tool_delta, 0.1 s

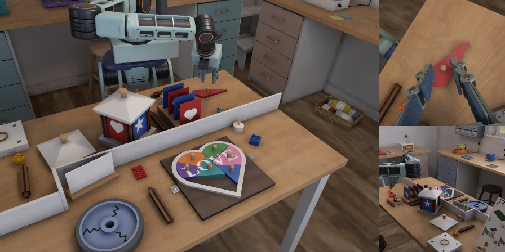R 99 594 1064, 13 87 48, 97 -1 -26, 33. Base. Camera 674, 3 62 79, 100 -4 0

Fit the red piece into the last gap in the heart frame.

R498500510 B500500500
